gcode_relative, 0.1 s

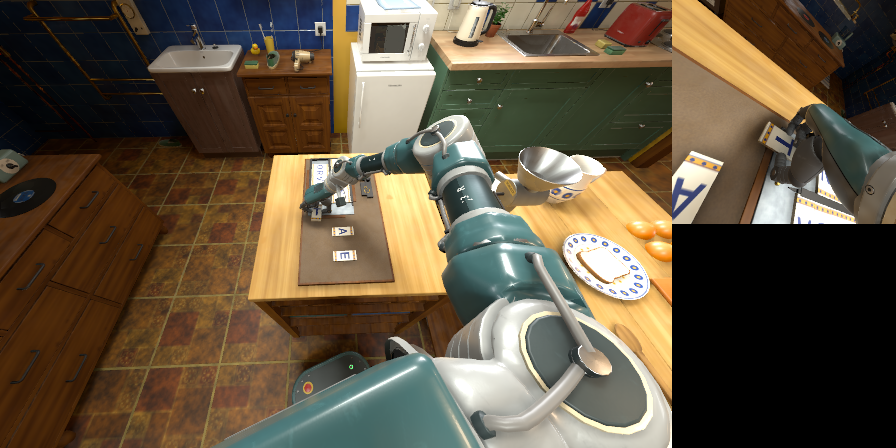R 610 -153 18, 0 0 -100, 40 92 0, 18, tips 17 24 106, 17 69 107, 7 43 69, -10 40 61, -21 40 55. Base. Head -22 56. Camera 122 -31 682, 52 -21 -83, -38 -93 0

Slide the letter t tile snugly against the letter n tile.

G91 G1 X-0.2 Y-0.1 Z7.6 A1.0 B-0.2 C-3.0 S3.0
M100 (middle) 0.0 0.0 -1.1
M100 (ring) 0.1 1.0 -0.9
M100 (little) -0.6 -0.1 -1.5
